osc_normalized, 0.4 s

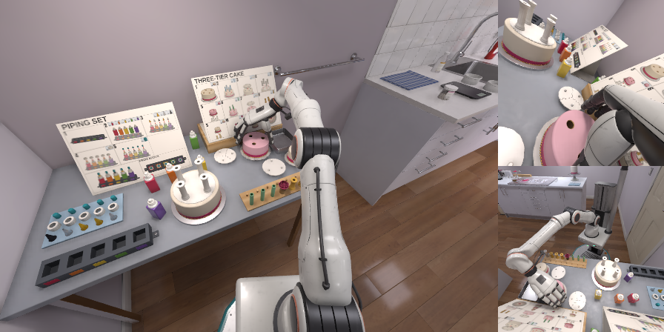R 764 94 873, 0 7 -100, 6 100 7, 136, tips 21 -22 173, 29 147 178, 5 146 178, -18 148 172, -40 146 146. Base. Camera 23 152 1460, 70 -3 -72, -5 -100 0

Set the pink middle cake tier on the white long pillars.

[0.001, 0.003, 0.000, 0.010, -0.001, -0.001, -1.00, -0.001, -0.024, -0.014, 0.000, -0.040, -0.004, 0.003, -0.044, 0.001, 0.001, -0.051, 0.001, 0.000, 0.025, -0.013, 0.000, 0.000, 0.000]
